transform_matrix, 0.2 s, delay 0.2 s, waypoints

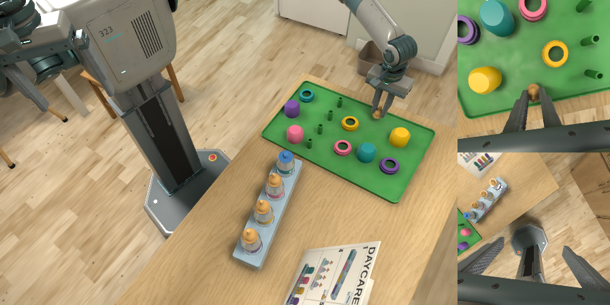R 339 -215 545, 0 0 -100, -50 -87 0, 128. L 599 561 47, 0 0 -100, -99 -14 0, 24. Base. Camera 946 -227 998, -51 26 -82, 63 76 -14
right matrix: 0.866 -0.501 0.002 0.339 -0.501 -0.866 0.003 -0.215 0.000 -0.003 -1.000 0.545; gripper: 0.128
left matrix: 0.145 -0.989 0.001 0.599 -0.989 -0.145 -0.001 0.561 0.001 -0.001 -1.000 0.047; gripper: 0.024
base: 0.000 0.000 0.000

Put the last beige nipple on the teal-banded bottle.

right matrix: 0.867 -0.499 -0.001 0.338 -0.499 -0.867 -0.002 -0.215 0.001 0.002 -1.000 0.545
left matrix: 0.136 -0.991 -0.002 0.584 -0.991 -0.136 -0.003 0.460 0.002 0.002 -1.000 0.092; gripper: 0.023
